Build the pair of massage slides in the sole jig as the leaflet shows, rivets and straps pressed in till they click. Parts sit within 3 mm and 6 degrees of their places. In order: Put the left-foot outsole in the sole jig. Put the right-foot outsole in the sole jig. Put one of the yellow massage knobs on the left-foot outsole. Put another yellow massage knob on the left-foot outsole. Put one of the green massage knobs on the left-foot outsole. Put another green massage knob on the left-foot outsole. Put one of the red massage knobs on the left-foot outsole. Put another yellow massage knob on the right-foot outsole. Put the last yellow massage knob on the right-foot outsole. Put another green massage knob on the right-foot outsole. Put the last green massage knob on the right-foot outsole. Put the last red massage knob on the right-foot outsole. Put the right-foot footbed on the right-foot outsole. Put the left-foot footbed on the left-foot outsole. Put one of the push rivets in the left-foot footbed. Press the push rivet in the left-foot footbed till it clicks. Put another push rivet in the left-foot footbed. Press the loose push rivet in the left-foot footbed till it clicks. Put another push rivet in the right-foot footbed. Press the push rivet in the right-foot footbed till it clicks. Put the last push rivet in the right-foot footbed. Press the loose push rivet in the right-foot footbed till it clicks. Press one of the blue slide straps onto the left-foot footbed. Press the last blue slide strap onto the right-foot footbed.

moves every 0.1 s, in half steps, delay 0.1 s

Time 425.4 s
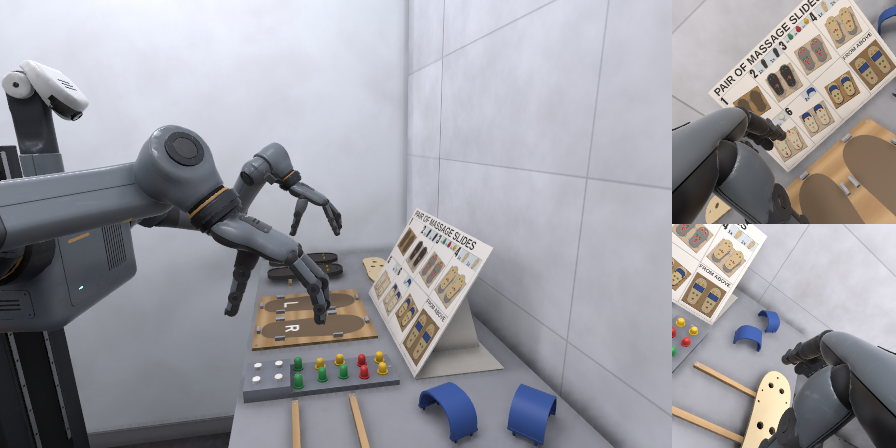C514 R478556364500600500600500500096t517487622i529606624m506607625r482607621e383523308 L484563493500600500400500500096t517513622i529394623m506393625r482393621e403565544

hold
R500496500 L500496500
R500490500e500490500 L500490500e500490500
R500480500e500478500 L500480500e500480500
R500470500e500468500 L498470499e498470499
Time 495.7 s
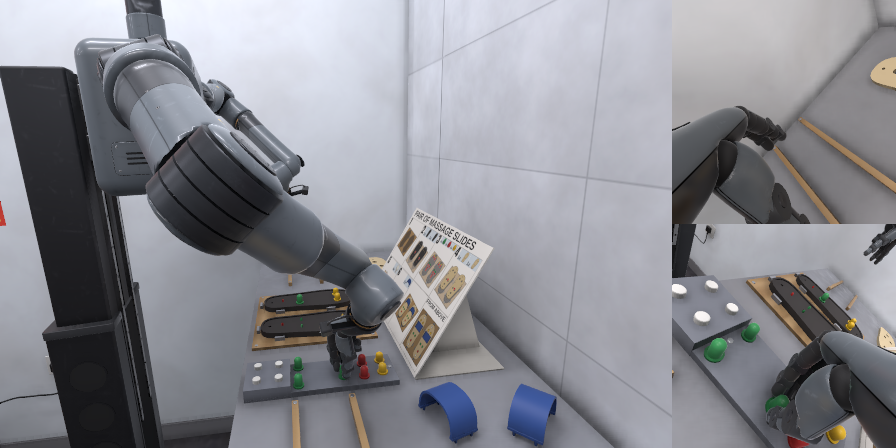C514 R500613411499600500462500593011t517532624i525559625m506559624r487540567e473513331 L462578555500600500486500401096t517512622i529394624m506393625r487460567e406468565

Rt501510498
Rt501510497r500500497
Ri500496499m500493497r500500497
Rt500511497r500500497
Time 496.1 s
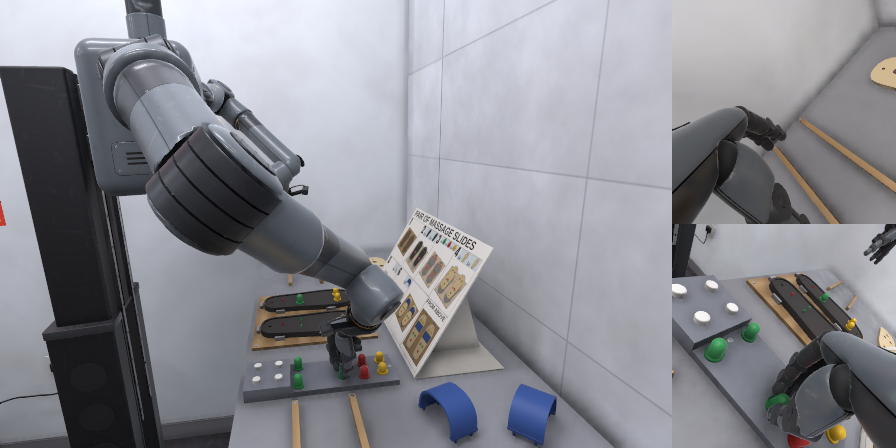C514 R500613411499600500462500593008t517534623i525559624m506557625r487540564e473513331 L462578555500600500486500401096t517512622i529394624m506393625r487460567e406468565

Rr500500497
Ri500495499r500500497
R500496500t501511496
R500480500t501512496i500495498m500492496r500501497
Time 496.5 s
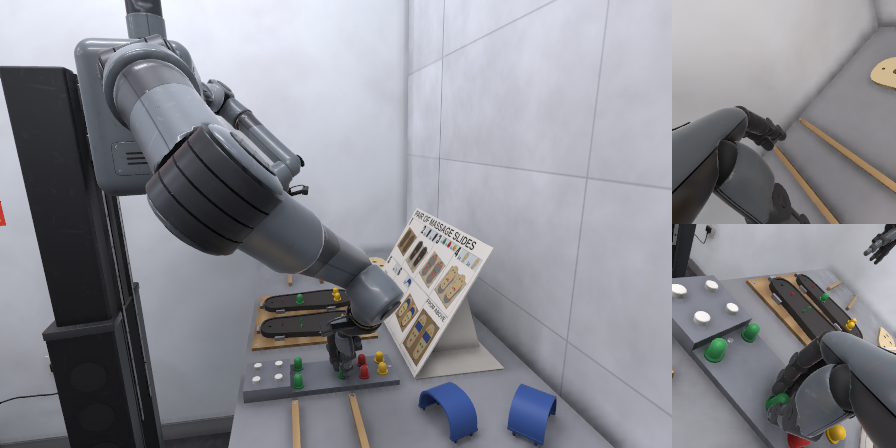C514 R500613411499600500462500593007t517535623i525559624m506557625r487541560e473513331 L462578555500600500486500401096t517512622i529394624m506393625r487460567e406468565

R498460506
R491448527500496500500
R482444551500492500500r500501499
R474458576500488500500
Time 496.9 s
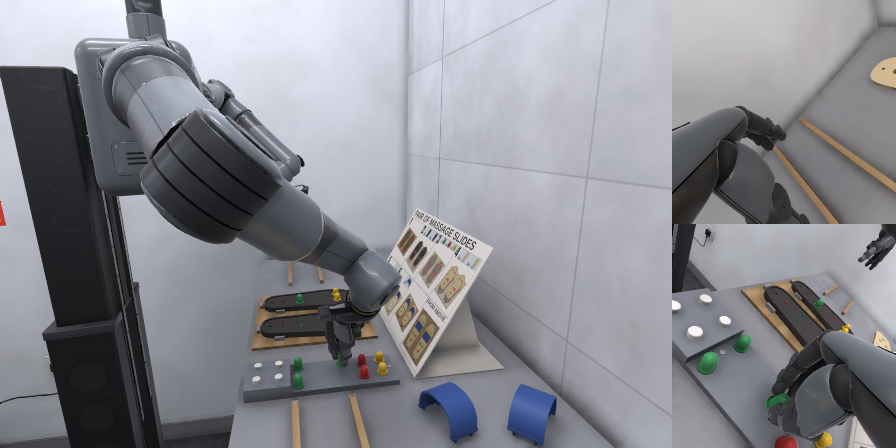C514 R499606414499600500461500592007t517535623i525559624m506557624r487541557e473509330 L462578555500600500486500401096t517512622i529394624m506393625r487460567e406468565

R469478591500484500500r500501499
R470492596500484500500
R470498596501484498500
R465500596501484498500t501514495i500494498m500491496e532542568
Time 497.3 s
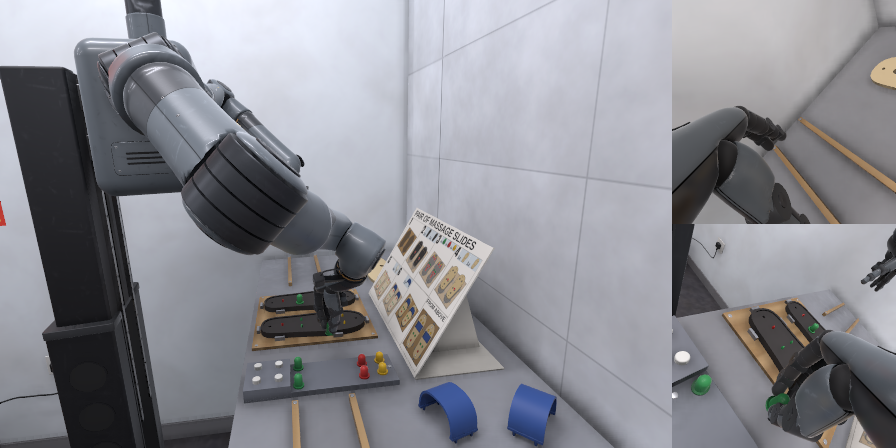C514 R493600433499600500452500587007t517535623i525559624m506557624r486543556e479516338 L462578555500600500486500401096t517512622i529394624m506393625r487460567e406468565

R464498598500484500500
R467498597500484500500
R467498597500484500500
R467498597501484498500
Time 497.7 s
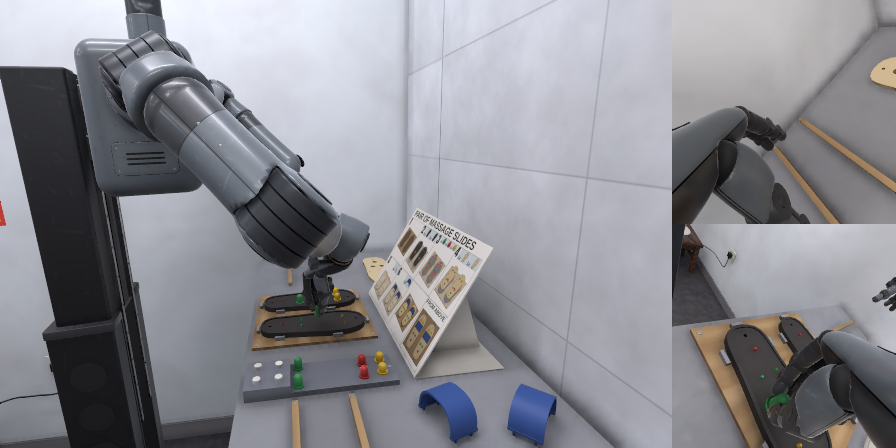C514 R486600454500600499441500581007t517535623i525559624m506557624r486543556e486525355 L462578555500600500486500401096t517512622i529394624m506393625r487460567e406468565

R465500596503486499500
R466500594503486499500
R466498594500484500500
R467500597500484500500
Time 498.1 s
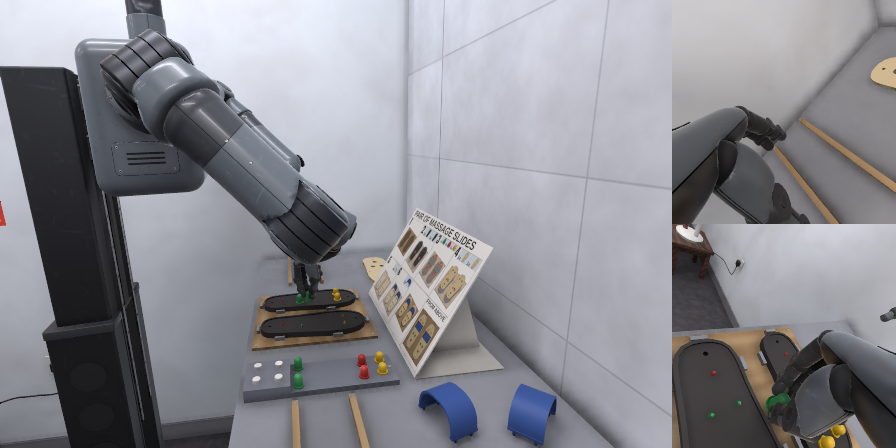C514 R480600473500600500433500574007t517535623i525559624m506557624r486543556e489530375 L462578555500600500486500401096t517512622i529394624m506393625r487460567e406468565

R468506595501484498500
R470516585503486499500
R474524571502488501500
R483530545
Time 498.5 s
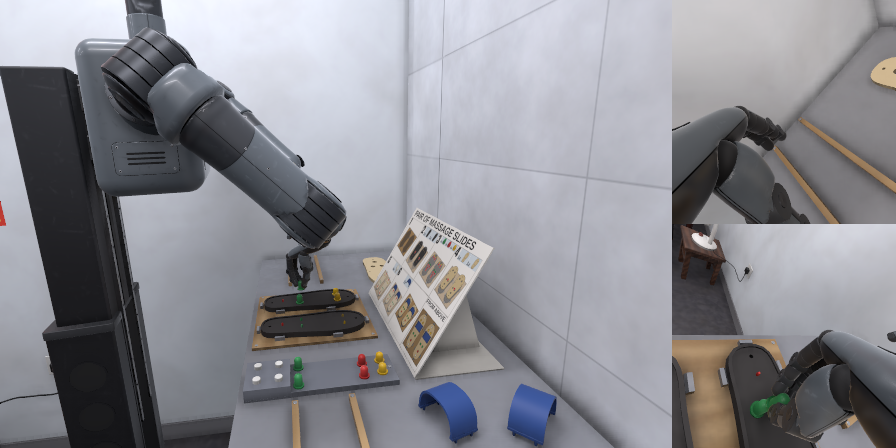C514 R473602494500600499424501565007t517535623i525559624m506557624r486543556e488532398 L462578555500600500486500401096t517512622i529394624m506393625r487460567e406468565

R494532519501498498500
R500520504
R500506500
hold
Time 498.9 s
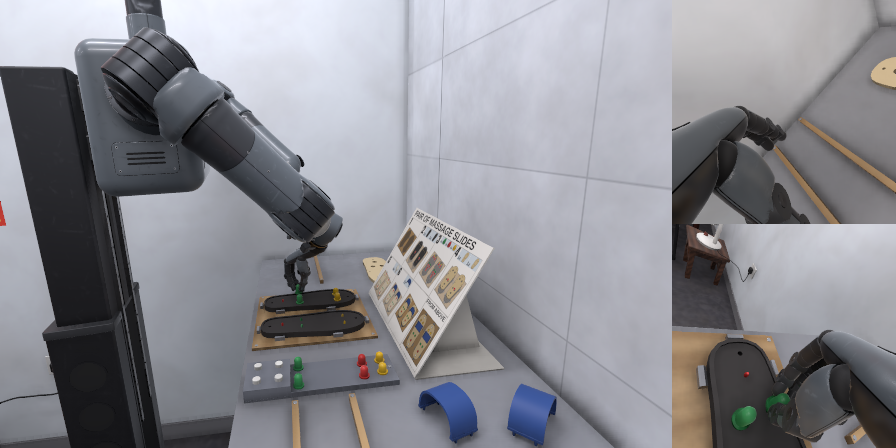C514 R471608503500600499421501562007t517535623i525559624m506557624r486543556e484532407 L462578555500600500486500401096t517512622i529394624m506393625r487460567e406468565

hold
hold
R500504500m500490495
R502508501
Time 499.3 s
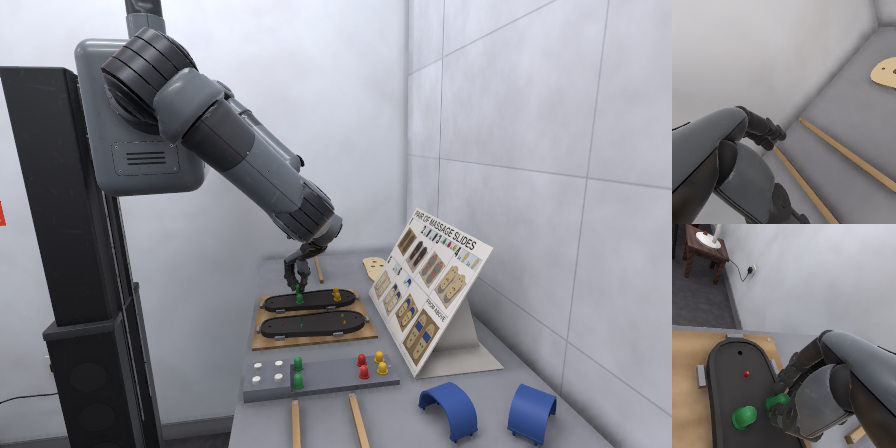C514 R470608503501600500421501562007t517535623i525559624m506557624r486543556e484532407 L462578555500600500486500401096t517512622i529394624m506393625r487460567e406468565

R502512501
R500512500
R498510499
R500510500
